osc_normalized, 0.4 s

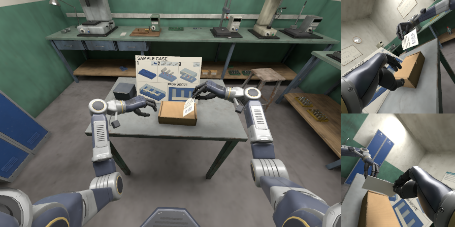R 603 -100 201, 17 76 -62, 24 58 78, 0, tips 16 41 124, 23 49 125, 6 50 125, -10 43 56, -22 42 51. L 561 119 127, 28 -50 -82, -41 71 -57, 30, tips 15 -24 124, 24 -69 125, 7 -69 125, -10 -41 66, -21 -39 59. Base. Camera 115 2 593, 68 2 -73, 3 -100 0

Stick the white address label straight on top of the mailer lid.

[0.007, 0.000, 0.003, 0.049, -0.033, 0.076, 1.00, 0.000, 0.000, 0.000, 0.000, 0.000, 0.000, 0.000, 0.000, 0.000, 0.000, 0.000, 0.000, 0.000, 0.000, 0.000, 0.000, 0.000, 0.000, 0.000, 0.000, 0.000, 0.37, 0.000, 0.000, 0.000, 0.000, 0.000, 0.000, 0.000, 0.000, 0.000, 0.000, 0.000, 0.000, 0.000, 0.000, 0.000, 0.000, 0.000, 0.000]
